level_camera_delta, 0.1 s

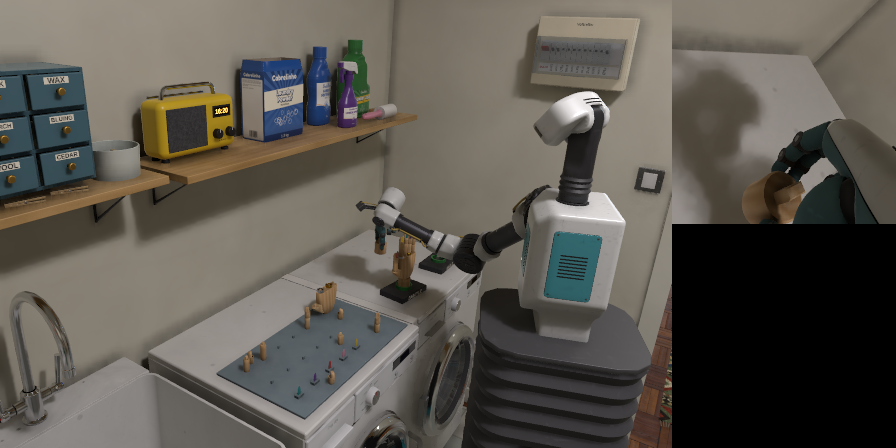R 183 750 1807, 1 100 0, -2 0 100, 37, tips 15 21 124, 24 72 125, 6 72 125, -11 43 56, -22 42 51. Base. Camera 1761, 1 35 94, 100 -3 0

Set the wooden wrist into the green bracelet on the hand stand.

R536500539500499500485t501511498i499495499m500495499r500500500l501499500 B500500500
